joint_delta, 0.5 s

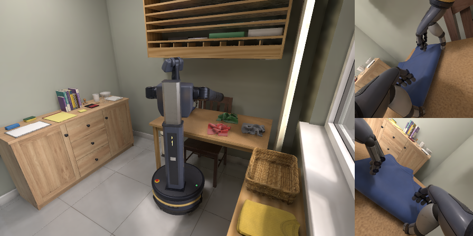R joints 68 29 -73 65 109 -57 -58, 626 -76 89, 3 17 -98, 18 97 17, 61, tips 15 9 125, 21 85 126, 4 86 125, -13 86 122, -28 88 109. L joints 80 -2 -104 102 46 -114 136, 450 -39 90, 14 9 -99, -82 -55 -17, 66, tips 15 -6 125, 21 -87 125, 4 -87 125, -13 -88 121, -27 -89 109. Torso joints 614. Base. Camera -1400 -304 788, 90 19 -39, 19 -98 -3

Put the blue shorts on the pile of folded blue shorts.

R475479506465497508465501t500500500i500500500m500500500r500500500l500500500 L472504476481466525498500t500500500i500500500m500500500r500500500l500500500 B500500500
